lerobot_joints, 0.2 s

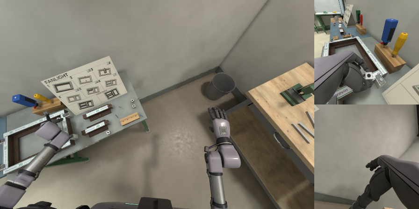R joints -32 9 129 0 -23 0, 402 -292 197, 61 -5 -79, 79 14 60, 96, tips 15 -12 123, 26 105 124, 5 106 125, -16 106 122, -40 102 103. L joints -31 55 98 4 -62 154, 341 652 115, 56 8 -83, 35 -93 14, 7, tips 15 -31 124, 22 -61 125, 5 -45 62, -12 -43 56, -28 -40 51. Torso joints 608. Base. Camera 216 4 845, 36 3 -93, 8 -100 0
{"right_j1.pos": -31.6, "right_j2.pos": 8.6, "right_j3.pos": 128.8, "right_j4.pos": 0.0, "right_j5.pos": -22.6, "right_j6.pos": 0.2, "right_grip.pos": 100, "right_thumb_x.pos": 15.0, "right_thumb_y.pos": -12.1, "right_thumb_z.pos": 123.1, "right_index_x.pos": 25.9, "right_index_y.pos": 105.4, "right_index_z.pos": 124.4, "right_middle_x.pos": 5.0, "right_middle_y.pos": 106.3, "right_middle_z.pos": 125.3, "right_ring_x.pos": -16.1, "right_ring_y.pos": 106.2, "right_ring_z.pos": 121.7, "right_little_x.pos": -39.7, "right_little_y.pos": 102.0, "right_little_z.pos": 103.2, "left_j1.pos": -31.4, "left_j2.pos": 55.1, "left_j3.pos": 98.2, "left_j4.pos": 4.3, "left_j5.pos": -62.1, "left_j6.pos": 154.5, "left_grip.pos": 7, "left_thumb_x.pos": 14.6, "left_thumb_y.pos": -31.0, "left_thumb_z.pos": 123.8, "left_index_x.pos": 21.7, "left_index_y.pos": -60.9, "left_index_z.pos": 124.9, "left_middle_x.pos": 5.0, "left_middle_y.pos": -45.0, "left_middle_z.pos": 62.5, "left_ring_x.pos": -11.8, "left_ring_y.pos": -42.8, "left_ring_z.pos": 55.9, "left_little_x.pos": -27.7, "left_little_y.pos": -39.8, "left_little_z.pos": 50.7, "t1.pos": 607.8, "forward.pos": 0.0, "left.pos": 0.0, "turn_left.pos": 0.0}

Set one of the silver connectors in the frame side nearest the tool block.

{"right_j1.pos": -31.5, "right_j2.pos": 8.5, "right_j3.pos": 128.8, "right_j4.pos": -0.2, "right_j5.pos": -22.6, "right_j6.pos": 0.2, "right_grip.pos": 100, "right_thumb_x.pos": 15.0, "right_thumb_y.pos": -12.0, "right_thumb_z.pos": 123.1, "right_index_x.pos": 25.9, "right_index_y.pos": 105.4, "right_index_z.pos": 124.4, "right_middle_x.pos": 5.0, "right_middle_y.pos": 106.3, "right_middle_z.pos": 125.3, "right_ring_x.pos": -16.1, "right_ring_y.pos": 106.2, "right_ring_z.pos": 121.8, "right_little_x.pos": -39.7, "right_little_y.pos": 102.0, "right_little_z.pos": 103.2, "left_j1.pos": -34.0, "left_j2.pos": 61.5, "left_j3.pos": 92.2, "left_j4.pos": 11.2, "left_j5.pos": -59.9, "left_j6.pos": 161.3, "left_grip.pos": 0, "left_thumb_x.pos": 17.6, "left_thumb_y.pos": -43.6, "left_thumb_z.pos": 120.0, "left_index_x.pos": 20.8, "left_index_y.pos": -49.1, "left_index_z.pos": 120.5, "left_middle_x.pos": 5.0, "left_middle_y.pos": -44.8, "left_middle_z.pos": 63.0, "left_ring_x.pos": -11.6, "left_ring_y.pos": -42.9, "left_ring_z.pos": 55.9, "left_little_x.pos": -27.5, "left_little_y.pos": -39.8, "left_little_z.pos": 50.6, "t1.pos": 607.7, "forward.pos": 0.0, "left.pos": 0.1, "turn_left.pos": 0.0}
